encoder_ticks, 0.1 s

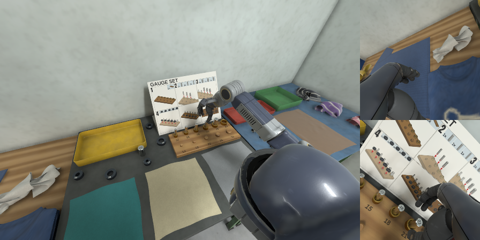R joints 84 67 -69 94 62 -74 9, 482 -460 137, 0 0 -100, 99 -14 0, 44, tips 15 17 124, 23 76 125, 6 76 125, -10 40 66, -21 39 60. L joints 92 64 -48 114 66 -101 12, 372 441 223, 0 0 -100, -98 -21 0, 96, tips 15 12 123, 21 -106 124, 4 -106 125, -13 -107 122, -28 -104 102. Torso joints 572. Base. Head -34 41. Camera 102 -47 601, 62 -42 -66, -56 -83 0
3008,2816,1260,3119,2750,1207,2151,44,15,17,124,23,76,125,6,76,125,-10,40,66,-21,39,60,3093,2776,1502,3342,2797,901,2189,96,15,12,123,21,-106,124,4,-106,125,-13,-107,122,-28,-104,102,572,0,0,2048,1659,2520

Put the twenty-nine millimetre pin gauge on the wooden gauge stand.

2986,2813,1246,3148,2756,1211,2162,44,15,17,124,23,76,125,7,76,125,-10,40,66,-21,39,59,3095,2774,1501,3343,2796,902,2188,96,15,12,123,21,-106,124,4,-106,125,-13,-107,122,-28,-104,102,573,0,0,2048,1659,2520
